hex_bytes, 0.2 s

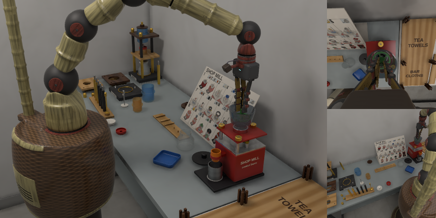R 283 615 1298, 0 100 0, 45 0 -89, 12. Camera 907, -1 43 90, 100 2 0

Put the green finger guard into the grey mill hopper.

7FD7FA840800800800F01
